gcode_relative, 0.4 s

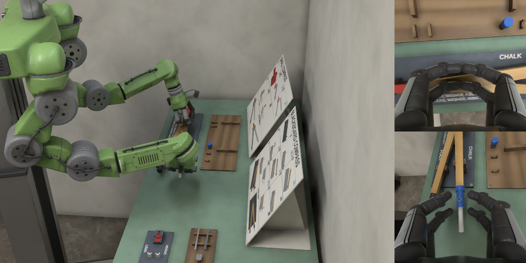R 429 1 53, 2 68 -73, 97 -18 -15, 27, tips 18 -22 147, 18 21 147, -18 22 147, -18 -22 147. L 504 305 45, 28 -12 -95, -37 -93 0, 0, tips 18 9 130, 18 -5 130, -18 -6 129, -18 6 129. Base. Camera 292 -1435 1035, 12 85 -51, 99 -16 -4

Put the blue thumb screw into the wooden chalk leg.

T1 G91 G1 X-0.3 Y0.3 Z8.8 A-1.3 B0.1 C0.0 S29.9
